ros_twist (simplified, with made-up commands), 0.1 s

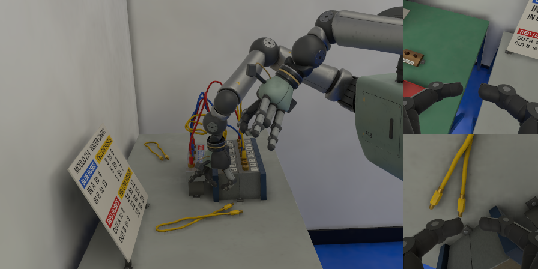R 577 -214 82, -5 -11 -99, 60 -79 6, 17, tips 0 -18 129, 23 102 129, 0 17 130, -23 102 129. L 625 223 401, 70 9 -71, 4 -100 -8, 17, tips 0 18 129, 23 -101 131, 0 -17 131, -23 -101 131. Base. Camera 941 1211 726, -21 -93 -30, -97 23 -5

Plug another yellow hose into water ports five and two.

right_twist: {linear: {x: 0.001, y: 0.028, z: -0.114}, angular: {x: 0.00, y: 0.00, z: 0.00}}
right_gripper: {position: 0.017}
right_thumb: {thumb_x: 0.000, thumb_y: 0.000, thumb_z: 0.000}
right_index: {index_x: 0.000, index_y: 0.000, index_z: 0.000}
right_middle: {middle_x: 0.000, middle_y: 0.000, middle_z: 0.000}
right_ring: {ring_x: 0.000, ring_y: 0.000, ring_z: 0.000}
left_twist: {linear: {x: -0.003, y: -0.001, z: 0.002}, angular: {x: 0.00, y: 0.00, z: 0.00}}
left_gripper: {position: 0.017}
left_thumb: {thumb_x: 0.000, thumb_y: 0.000, thumb_z: 0.000}
left_index: {index_x: 0.000, index_y: 0.000, index_z: 0.000}
left_middle: {middle_x: 0.000, middle_y: 0.000, middle_z: 0.000}
left_ring: {ring_x: 0.000, ring_y: 0.000, ring_z: 0.000}
cmd_vel: {linear: {x: 0.000, y: 0.000}, angular: {z: 0.00}}
